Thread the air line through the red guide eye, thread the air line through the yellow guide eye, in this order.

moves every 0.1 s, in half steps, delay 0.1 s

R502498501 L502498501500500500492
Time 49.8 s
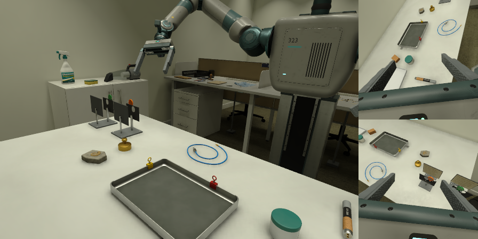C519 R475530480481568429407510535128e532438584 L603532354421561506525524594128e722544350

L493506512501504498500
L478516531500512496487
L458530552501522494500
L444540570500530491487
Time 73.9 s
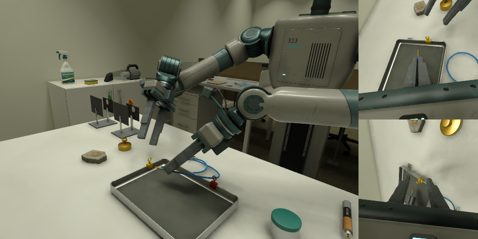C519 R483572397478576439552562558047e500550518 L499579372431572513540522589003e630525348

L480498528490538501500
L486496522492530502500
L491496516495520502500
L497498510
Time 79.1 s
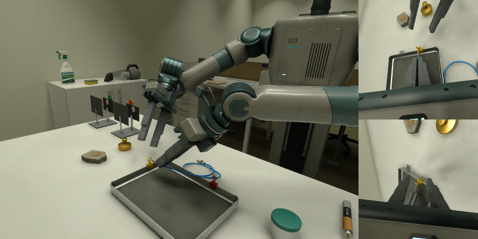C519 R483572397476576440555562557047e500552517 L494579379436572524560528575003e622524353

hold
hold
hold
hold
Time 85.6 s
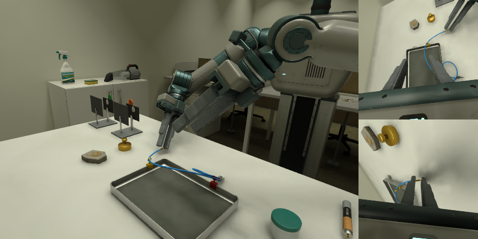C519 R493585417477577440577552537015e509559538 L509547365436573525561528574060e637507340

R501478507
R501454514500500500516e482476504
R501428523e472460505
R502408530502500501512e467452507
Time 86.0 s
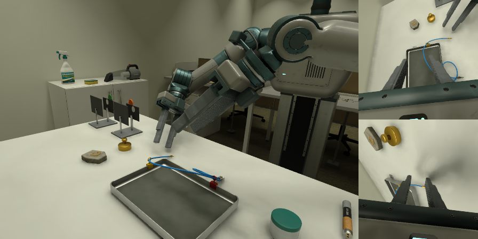C519 R493580418477576440577553537041e507556539 L509547365436573525561528574060e637507340

R502402530e468450505
R502406530500500500507
R503424524
R502442517
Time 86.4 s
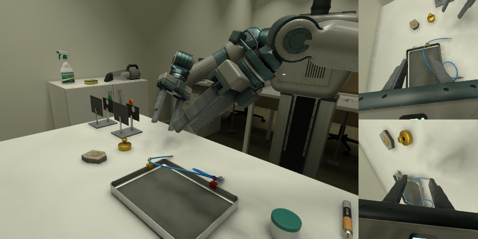C519 R493566423476576440577553537060e502549541 L509547365436573525561528574060e637507340

R501466510
hold
hold
hold
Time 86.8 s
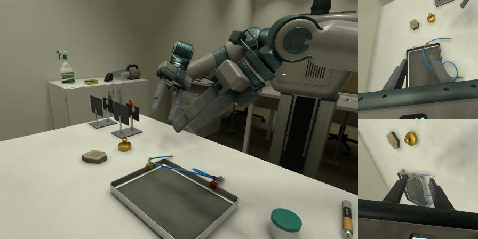C519 R492558425476576440577552537060e500545541 L509547365436573525561528574060e637507340

hold
hold
hold
hold
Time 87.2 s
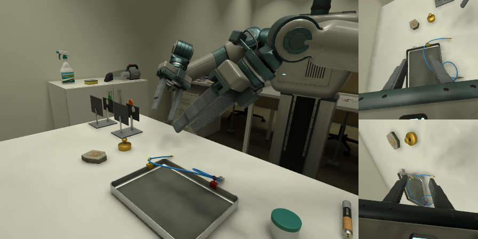C519 R492558425476576440577552537060e500545541 L509547365436573525561528574060e637507340

hold
hold
hold
hold
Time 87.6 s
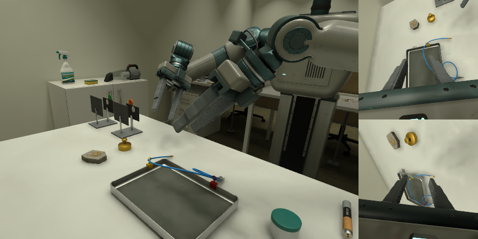C519 R492558425476576440577552537060e500545541 L509547365436573525561528574060e637507340

done
